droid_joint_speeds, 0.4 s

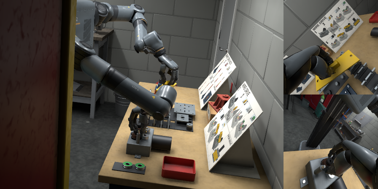R joints 61 48 -83 55 -55 92 45, 502 -196 938, -10 7 -99, -82 56 12, 32, tips 17 22 123, 26 71 124, 6 71 124, -13 40 67. L joints 51 84 -73 136 33 -59 81, 507 192 1044, 0 -1 -100, -100 5 0, 7, tips 17 -34 123, 24 -58 125, 6 -57 124, -14 -43 56. Torso joints 772. Base. Camera 928 -1528 1534, -29 91 -30, 94 33 10

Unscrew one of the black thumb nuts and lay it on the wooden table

[0.01, -0.02, -0.01, -0.03, -0.01, 0.03, -0.05, 0.76, 0.000, 0.012, 0.000, 0.000, -0.010, 0.000, 0.000, -0.015, 0.000, 0.000, 0.000, 0.000, 0.00, 0.00, 0.00, 0.00, 0.00, 0.00, 0.00, 1.00, 0.000, 0.000, 0.000, 0.000, 0.000, 0.000, 0.000, 0.000, 0.000, 0.000, 0.000, 0.000, 0.000, 0.000, 0.000, 0.000]
